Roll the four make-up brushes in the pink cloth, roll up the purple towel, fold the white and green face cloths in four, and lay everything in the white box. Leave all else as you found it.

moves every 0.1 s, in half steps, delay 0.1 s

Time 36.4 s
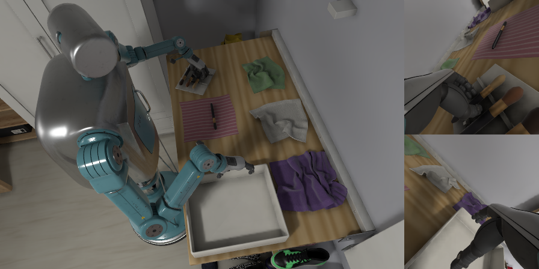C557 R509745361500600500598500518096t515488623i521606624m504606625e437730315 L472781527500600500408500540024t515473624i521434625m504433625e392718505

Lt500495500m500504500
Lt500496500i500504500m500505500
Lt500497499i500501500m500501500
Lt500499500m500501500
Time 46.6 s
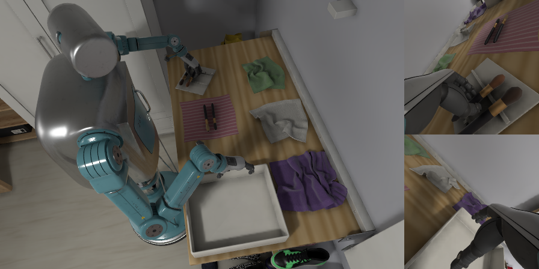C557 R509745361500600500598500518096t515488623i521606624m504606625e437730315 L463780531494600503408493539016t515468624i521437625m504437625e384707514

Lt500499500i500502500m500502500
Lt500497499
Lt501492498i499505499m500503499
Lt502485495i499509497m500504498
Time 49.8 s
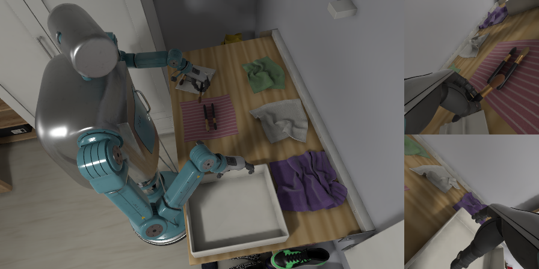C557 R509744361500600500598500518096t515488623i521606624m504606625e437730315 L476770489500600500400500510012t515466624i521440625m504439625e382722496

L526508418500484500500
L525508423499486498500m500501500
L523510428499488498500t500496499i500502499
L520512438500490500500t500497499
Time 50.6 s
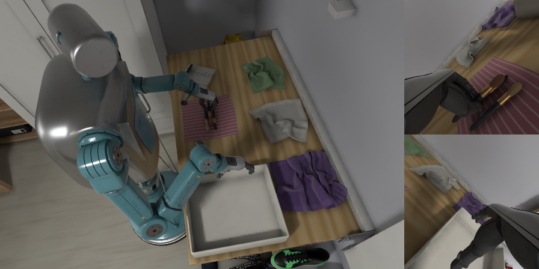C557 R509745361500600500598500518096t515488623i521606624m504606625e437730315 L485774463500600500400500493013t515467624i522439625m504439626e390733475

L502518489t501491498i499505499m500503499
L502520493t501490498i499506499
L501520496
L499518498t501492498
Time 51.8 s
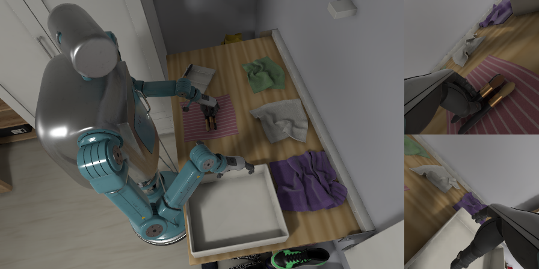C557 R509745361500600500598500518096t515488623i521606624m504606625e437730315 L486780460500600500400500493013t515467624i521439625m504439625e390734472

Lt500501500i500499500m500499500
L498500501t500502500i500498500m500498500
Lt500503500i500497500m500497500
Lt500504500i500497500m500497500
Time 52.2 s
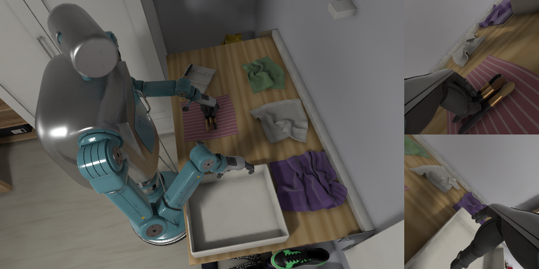C557 R509745361500600500598500518096t515488623i521606624m504606625e437730315 L485780461500600500400500493016t515468624i521438625m504438625e390734473

Li500499500
Lt500503500
Lt500503500
hold
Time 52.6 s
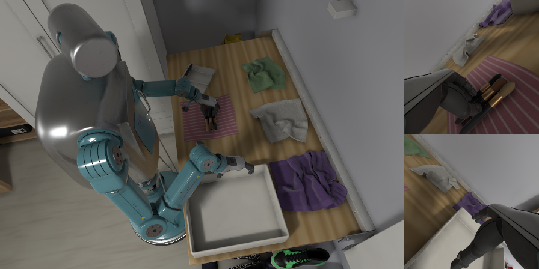C557 R509745361500600500598500518096t515488623i521606624m504606625e437730315 L485780461500600500400500493021t515472624i521436625m504435625e390734473

hold
hold
hold
hold
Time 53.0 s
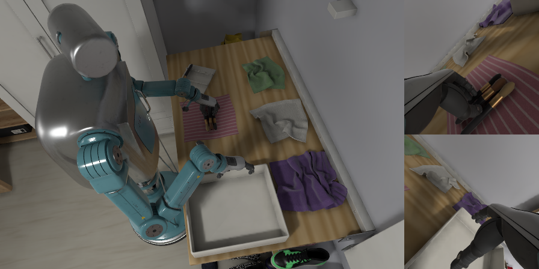C557 R509745361500600500598500518096t515488623i521606624m504606625e437730315 L485780461500600500400500493022t515473624i521436625m504435625e390734473

Lt501500500
L500492500
L498478501t501499500
L497464510t500499500i500499500m500499500
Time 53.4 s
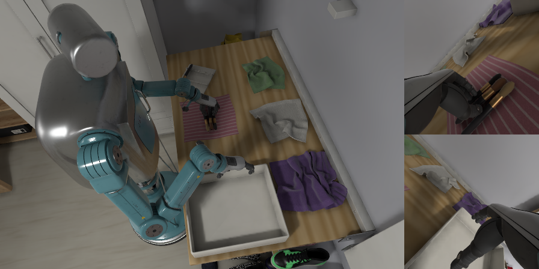C557 R509745361500600500598500518096t515488623i521606624m504606625e437730315 L485779461500600500400500493022t515473624i521436625m504435625e390734473

L497454527
L496458542i500498500m500498500
L492474554
L486488560501504502500t500501500
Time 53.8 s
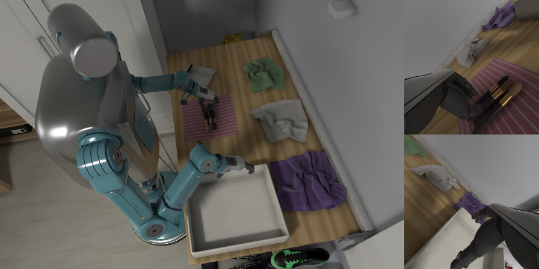C557 R509745361500600500598500518096t515488623i521606624m504606625e437730315 L484771467500600500400500493023t515472624i521434625m504434625e389732479

L480496562499508504500i500499500
L475500562499510504500i500499500m501499500
L472502563499514504500
L468500565500516506500t500501500i500499500
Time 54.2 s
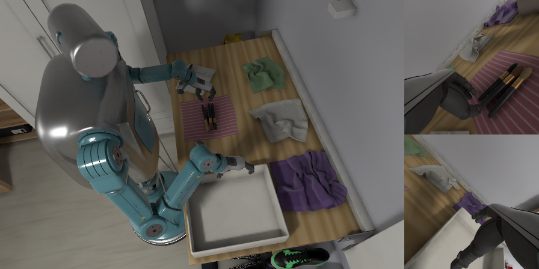C557 R509745361500600500598500518096t515488623i521606624m504606625e437730315 L479770481497600500400497500025t515473624i521433625m504433625e384726491

L466500565500518506500
L465502563500518506500i500499500e480460550
L469500562502516506500t500501500
L471500561502514506500
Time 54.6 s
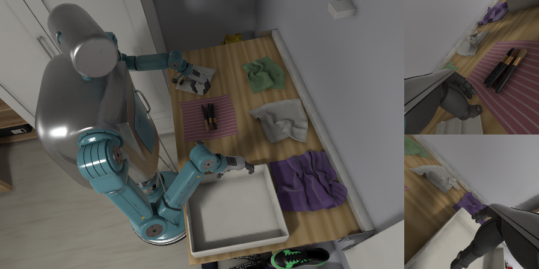C557 R509744361500600500598500518096t515488623i521606624m504606625e437730315 L472770493494600500401494512026t515474624i521432625m504433625e380718501

L471500561500514506500
L471502561500514506500
L472502563502512506500
L472502565502512506500m500499500
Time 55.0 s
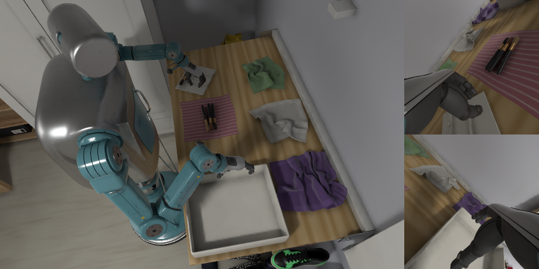C557 R509745361500600500598500518096t515488623i521606624m504606625e437730315 L465770508490599502403489522027t515474624i521432625m504433625e377710510

L470504566502514506500
L471504568501514504500
L472504565501512504500
L473504561502510506500e502486512
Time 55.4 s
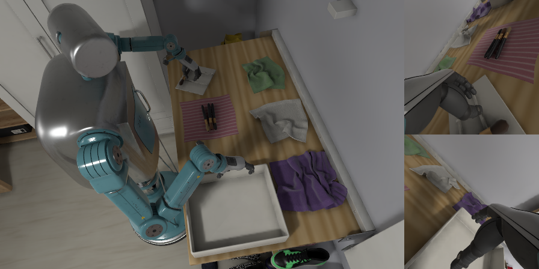C557 R509745361500600500598500518096t515488623i521606624m504606625e437730315 L459771521487599504406486531027t515474624i521432625m504432625e376703515

L475504556502510506500
L481506547501508504500
L484506540501508502500
L487508530501506502500
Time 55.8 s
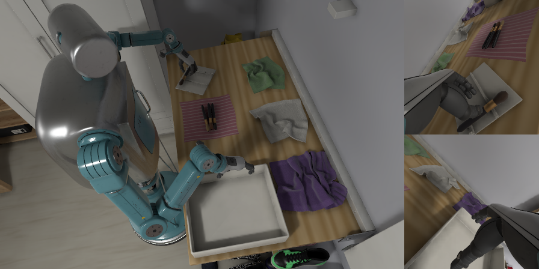C557 R509745361500600500598500518096t515488623i521606624m504606625e437730315 L455772532485599506409483537027t515474624i521432625m504432625e377701516

L492508520
L495512510
L498518505
L499524503
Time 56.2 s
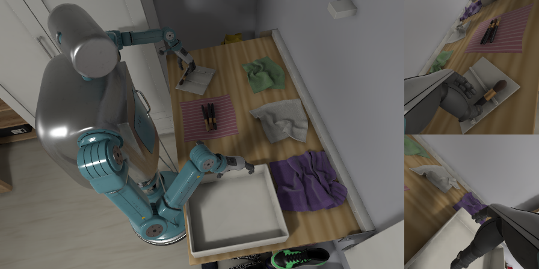C557 R509745361500600500598500518096t515488623i521606624m504606625e437730315 L453774534484599506409483538027t515474624i521432625m504432625e378702516

L501530502
L501528502
L500524500
L500516500
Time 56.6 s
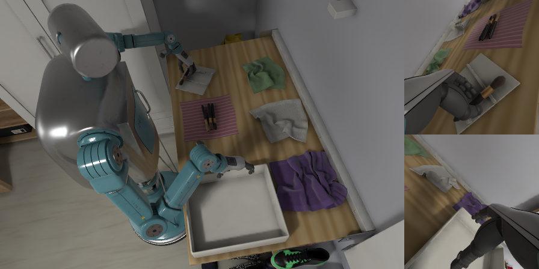C557 R509745361500600500598500518096t515488623i521606624m504606625e437730315 L453780535484599506409483538027t515474624i521432625m504432625e380705515

L500506500
hold
hold
hold
Lt500495500i500505500m500505500
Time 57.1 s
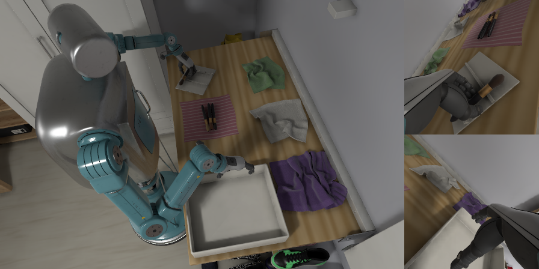C557 R509745361500600500598500518096t515488623i521606624m504606625e437730315 L453781535484599507409483538027t515474624i521432625m504432625e381705514

hold
Li500505500m500505500
Lt500499500i500501500m500501500
Lt500496499i500503499m500502499
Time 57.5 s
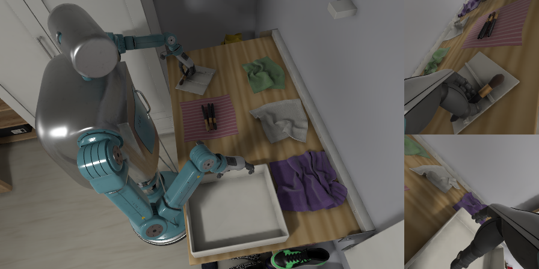C557 R509745361500600500598500518096t515488623i521606624m504606625e437730315 L453781535484599507409483538018t515470624i521437625m504437625e380705514

Lt500499500i500502500m500502500
Lt500498499i500502499
Lt501493498i500505499m500503499
Lt501486496i500508497m500504498
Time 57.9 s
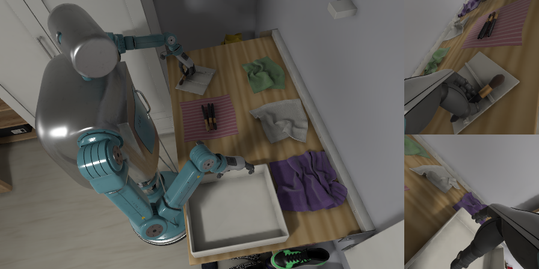C557 R509745361500600500598500518096t515488623i521606624m504606625e437730315 L453781535484599507409483538013t516467623i521439625m505439625e380705514

Li500508497
Li499509497m500504498
hold
Lt501489497i499508498m500504499
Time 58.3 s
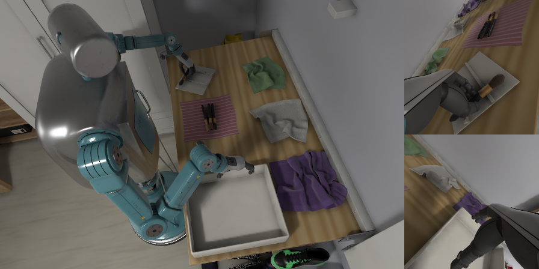C557 R509745361500600500598500518096t515488623i521606624m504606625e437730315 L453781535484599507409483538012t515466623i521440625m504439625e380705514

Lt501490497i500507498
Lt501491497m500503499
Lt501492498i500506498
Lt500494498i500505498m500502499
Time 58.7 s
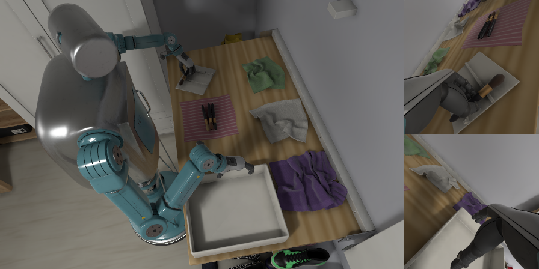C557 R509745361500600500598500518096t515488623i521606624m504606625e437730315 L453781535484599507409483538012t515467624i521440625m504439625e381705514

Lt500495499i500504499
L500492500
L500482500
L500472500t501493499
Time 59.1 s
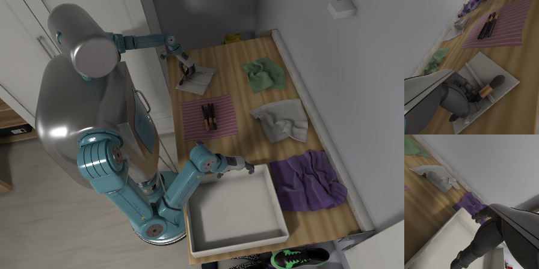C557 R509745361500600500598500518096t515488623i521606624m504606625e437730315 L453779535484599507409483538013t515467624i521440625m504439625e380704515

L501468497t501494499
L502472493m500502500
L503478490t500496499i500503499m500501500
L505484479498496494500t500497499
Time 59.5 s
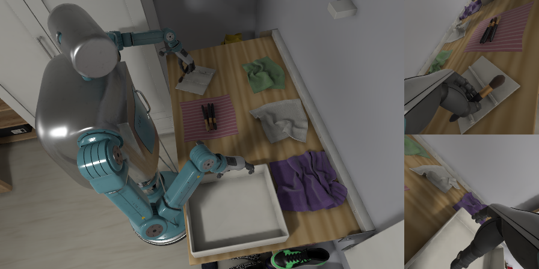C557 R509745361500600500598500518096t515488623i521606624m504606625e437730315 L454773533484599507409483538013t515467624i521439625m504439625e378702516

L509488465497494491500t500498499i500502500
L512490449495490487500t500499499i499501500m500501500
L514490438495488485500
L517492428494486483500t500499500
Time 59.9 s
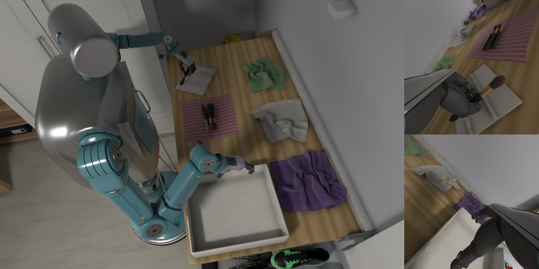C557 R509745361500600500598500518096t515488623i521606624m504606625e437730315 L456771524492600503406492533014t515468624i521439625m504439626e372703513

L517492424493484481500t500497499i500502499
L520494419493484481500t500495499i500503499
L519496417495484480500
L518498419496484482500m500501499
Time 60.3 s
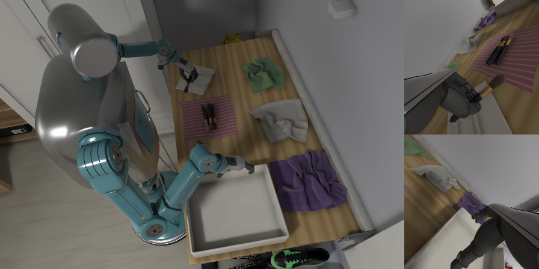C557 R509745361500600500598500518096t515488623i521606624m504606625e437730315 L461770507505600499403506522013t515468624i521439625m504439626e366710504

L517498424496484484500i500503499
L518500426498484488500
L521502427499484490500
L520504425499484490500t501495499
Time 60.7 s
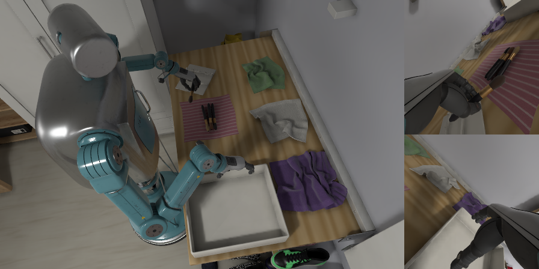C557 R509745361500600500598500518096t515488623i521606624m504606625e437730315 L466770490516599499402516508013t515468624i521440625m504439625e364720489

L520508420499482490500i500504499m500502500
L520510419499482492500
L520512420501482491500
L520512425502482493500e509518406
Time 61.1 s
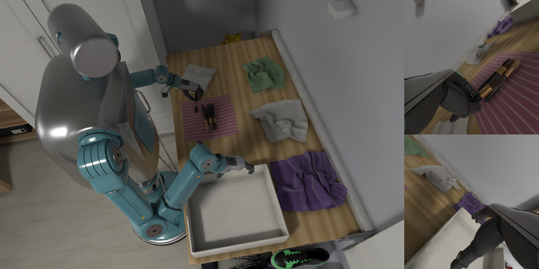C557 R509745361500600500598500518096t515488623i521606624m504606625e437730315 L470772475521598501402521497013t515468624i521440625m504439626e365728467

L517514430502484493500t500497499i500502499m500501499e507510430
L515514441501486496500e507506449
L513516453501490496500t500498500i500501500e507504459
L509514467501494497500t500496499i500502500e505500477
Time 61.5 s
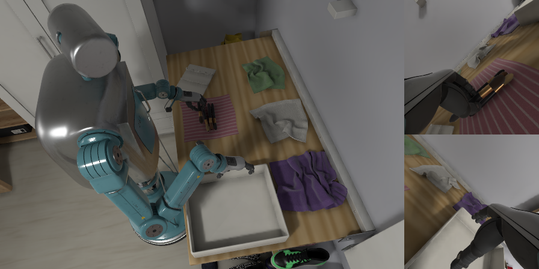C557 R509744361500600500598500518096t515488623i521606624m504606625e437730315 L474775462525597504404526487014t515468624i521439625m504439625e366730454

L503516480t500494499i500504499e503500490
L502516489t500495499m500501500e503502501
L501518491t500496499i500503499e502502506
L500520494t500497499e501500508
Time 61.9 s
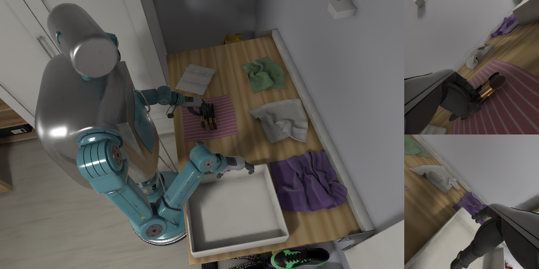C557 R509745361500600500598500518096t515488623i521606624m504606625e437730315 L474778459525597504404526486013t515468624i521440625m504439625e367730454

L499520496t500498499i500501500m500501500e501500510
L499516498e502502512
L501512497e502502512
hold
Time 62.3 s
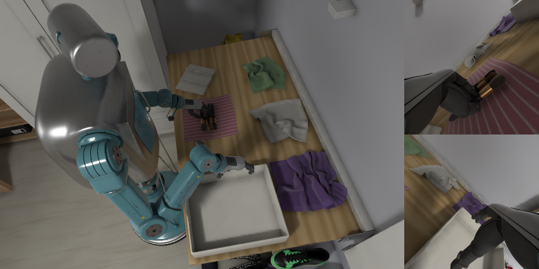C557 R509745361500600500598500518096t515488623i521606624m504606625e437730315 L474781459526597504404526486014t515468624i521440625m504439626e367730456

L498508501t501497500
Lt501496499i500502499
hold
Lt500497499
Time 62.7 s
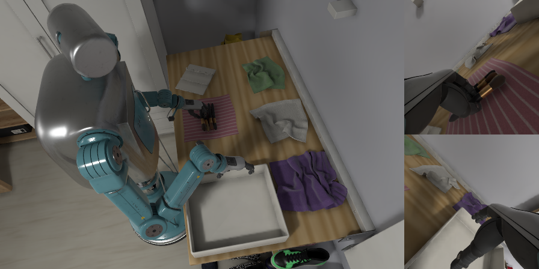C557 R509745361500600500598500518096t515488623i521606624m504606625e437730315 L474781459526596504405526486013t515468624i521440625m504439625e367730456

hold
Lt500494499i499503500m500501500
Lt501493498i499504499
L500500500500500500500
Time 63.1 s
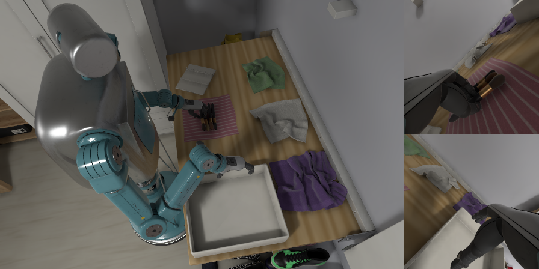C557 R509745361500600500598500518096t515488623i521606624m504606625e437730315 L474781459526596504405527486013t515468624i521440625m504439625e367730456

Lm500502499
Lt500494499i500505499
hold
Lt500495499i500504499
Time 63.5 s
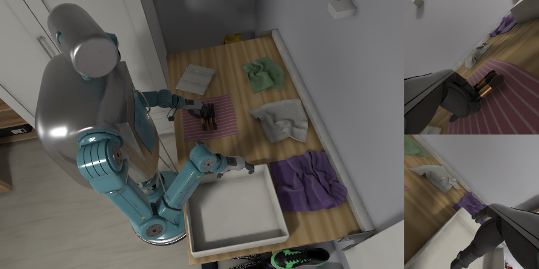C557 R509744361500600500598500518096t515488623i521606624m504606625e437730315 L474781459526596504405527486013t515468624i521440625m504439625e367730456

Lt500498499i500501499m500501500
Lt500500499i500499500m500499500
Lt500501500i500498500
Lt500501500i500498500m500498500
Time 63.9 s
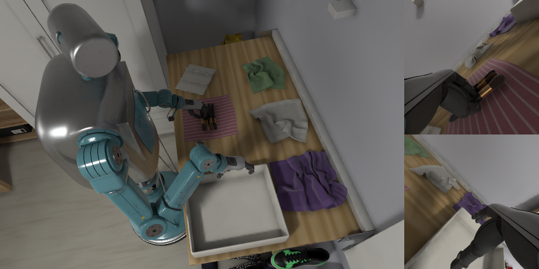C557 R509744361500600500598500518096t515488623i521606624m504606625e437730315 L474781459526596504405527486016t515469624i521438625m504438625e367730456

Lt500502500i500497500m500497500
Lt501503500i500497500m500497500
Lt501502500m500497500
hold
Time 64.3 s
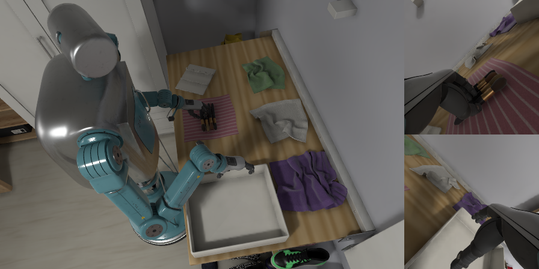C557 R509745361500600500598500518096t515488623i521606624m504606625e437730315 L474781459526596504405526486021t516471624i521435625m504435625e367730456

Li500499500m500498500
Lt500501500i500499500m500499500
Li500499500
Lt499501500
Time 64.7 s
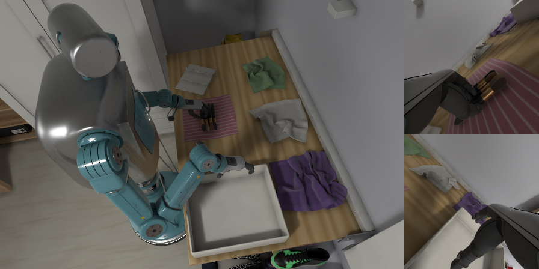C557 R509745361500600500598500518096t515488623i521606624m504606625e437730315 L474781459526596504405526486023t515472624i521434625m504434625e367730456

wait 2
L500498500
L498494501e500500513
L498488501499500503500e499498520
L497480499e499498520
L497478499e498498518
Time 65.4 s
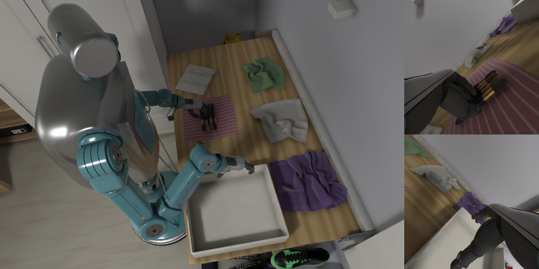C557 R509744361500600500598500518096t515488623i521606624m504606625e437730315 L474779459525597504404525486023t515472624i521434625m504434625e367730459

L497478497501498502500e498498518
L494480496498498507500e504500518
L494480494498498511500e509502518
L490482491497498516500e514504522
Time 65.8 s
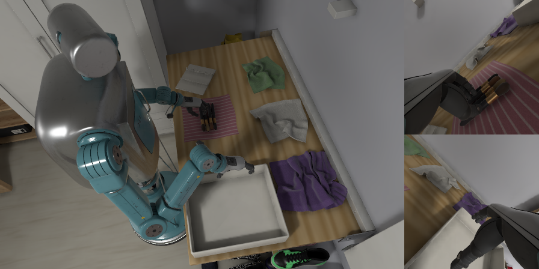C557 R509745361500600500598500518096t515488623i521606624m504606625e437730315 L473775458522598503404522485023t515472624i521434625m504434625e367730463

L488482490496496518500e520504527
L488486490496496518500e519506517
L493490492498498513500
L496496495499500509500
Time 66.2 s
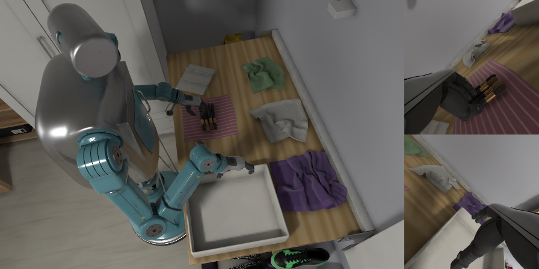C557 R509745361500600500598500518096t515488623i521606624m504606625e437730315 L470772456510599502402510482023t515472624i521434625m504434625e371731466

hold
hold
hold
hold
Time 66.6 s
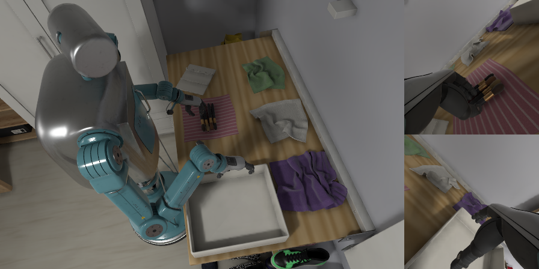C557 R509745361500600500598500518096t515488623i521606624m504606625e437730315 L470771455507600501402507482023t515472624i521434625m504434625e371731466

B500501500
B499508500
B499522500
B498537500
B497549500
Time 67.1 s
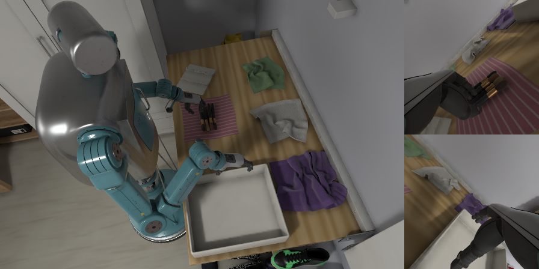C557 R507745369500600500598500518096t515488623i521606624m504606625e435730323 L468771463507600502402507482023t515472624i521434625m504434625e369731474

B496555500
B496556500
B497551500
B498541500
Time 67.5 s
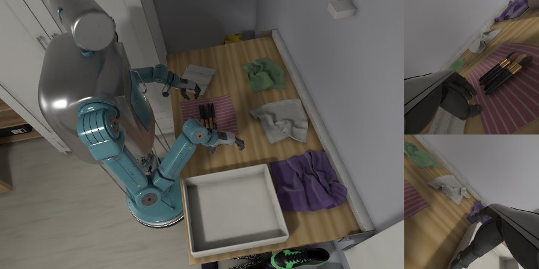C557 R501744396500600500598500518096t515488623i521606624m504606625e429730346 L461771490507600501402507482023t515472624i521434625m504434625e363731498

B498528500
B499513500
hold
hold
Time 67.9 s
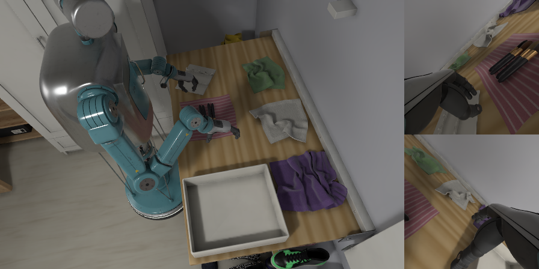C557 R499744401500600500598500518096t515488623i521606624m504606625e427730354 L460771495507600501402508482023t515472624i521434625m504434625e362731505

hold
hold
hold
hold
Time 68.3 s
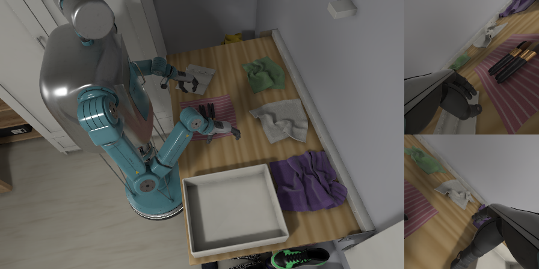C557 R499744400500600500598500518096t515488623i521606624m504606625e427730353 L460771494507600501402507482023t515472624i521434625m504434625e362731505

R493506505t500501500i500499500m500498500 L499500498
R485510512t500505501i500497501 L497502497498500501500t500501500i500499500
R476518517502500499500t500502501i500499501 L494504494
R469524522504502501500t500507501i500495501m500499500 L493504492498500501500m500499500
